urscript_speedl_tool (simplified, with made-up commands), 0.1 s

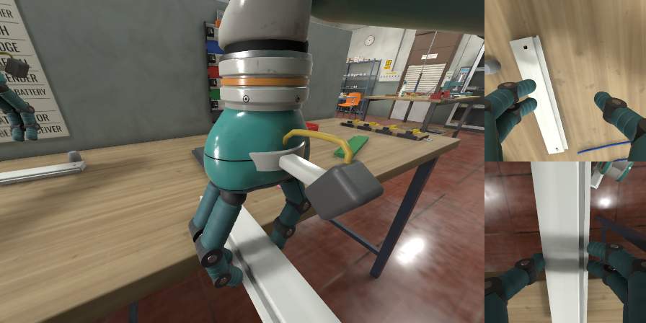R 15 160 131, 0 100 1, -88 0 -47, 42, tips 0 -29 145, 12 31 146, -12 31 146. L -443 92 311, 2 100 0, 22 0 -98, 64, tips 0 41 145, 12 -40 146, -12 -40 147. Base. Head 0 24. Camera 1056, 0 41 91, 100 0 0

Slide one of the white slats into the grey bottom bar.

right: speedl(in_tool([-0.007, -0.027, 0.040, 0.00, 0.19, 0.00]), a=5)
right: rq_move(199)
right: set_thumb([0.000, 0.000, 0.000])
right: set_index([0.000, 0.000, 0.000])
right: set_middle([0.000, 0.000, 0.000])
left: speedl(in_tool([0.000, 0.000, 0.000, 0.00, 0.00, 0.00]), a=5)
left: rq_move(126)
left: set_thumb([0.000, 0.000, 0.000])
left: set_index([0.000, 0.000, 0.000])
left: set_middle([0.000, 0.000, 0.000])
set_base([0.000, 0.000, 0.00])
set_head([0.00, 0.00])
